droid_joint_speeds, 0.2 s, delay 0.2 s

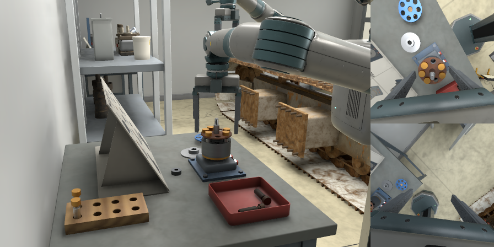R joints 145 69 -110 106 -62 114 -100, 442 -459 332, 0 0 -100, -64 -77 0, 128. L joints 107 19 -97 103 105 -86 -21, 550 23 136, 0 1 -100, -97 23 1, 110. Torso joints 641. Base. Camera 703 1032 470, -5 -95 -30, -100 6 -1

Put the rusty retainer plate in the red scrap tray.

[0.00, 0.00, 0.00, 0.00, 0.00, 0.00, 0.00, 0.00, 0.00, 0.01, 0.00, 0.04, -0.04, 0.02, 0.03, 0.34, 0.000, 0.000, 0.000, 0.00]
